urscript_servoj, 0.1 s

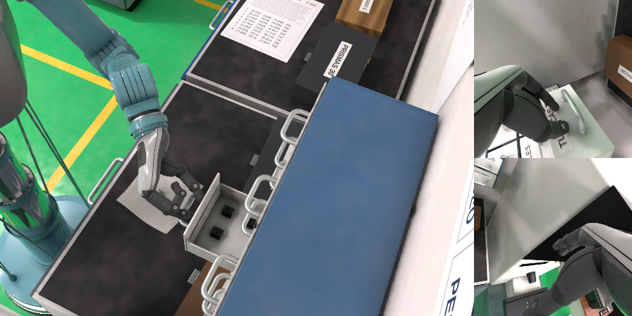R joints 125 6 -80 102 -90 100 -84, 343 48 521, 0 0 -100, 100 0 0, 96, tips 15 -12 123, 21 106 124, 4 106 125. L joints 3 24 17 123 25 -61 -68, 483 428 282, 63 62 -47, -70 71 0, 10, tips 15 -29 124, 15 -65 126, 7 -44 74. Torso joints 624. Camera 836 341 1035, -47 21 -86, 34 94 5
servoj([2.1845, 0.1000, -1.4005, 1.7777, -1.5726, 1.7410, -1.4680]) # right
rq_move(0) # right
set_thumb([0.015, -0.012, 0.123]) # right
set_index([0.021, 0.106, 0.124]) # right
set_middle([0.004, 0.106, 0.125]) # right
servoj([0.0473, 0.4275, 0.2958, 2.1457, 0.4383, -1.0688, -1.1948]) # left
rq_move(229) # left
set_thumb([0.015, -0.029, 0.124]) # left
set_index([0.015, -0.065, 0.126]) # left
set_middle([0.007, -0.044, 0.074]) # left
set_torso([0.624])

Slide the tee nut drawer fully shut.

servoj([2.1838, 0.0984, -1.4012, 1.7739, -1.5730, 1.7405, -1.4701]) # right
servoj([0.0966, 0.4691, 0.2947, 2.0459, 0.4863, -1.0286, -1.2229]) # left
